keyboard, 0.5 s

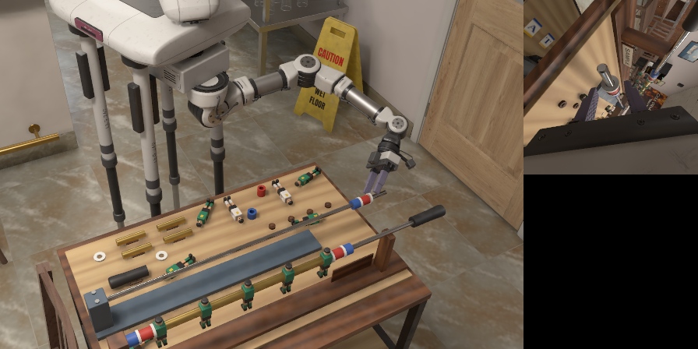R 389 1237 1286, -39 50 -77, 33 -71 -62, 47. Base. Camera 1371, 3 68 74, 100 -4 0

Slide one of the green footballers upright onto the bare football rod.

> a81 r14 s5 i5 q5 j9 x5
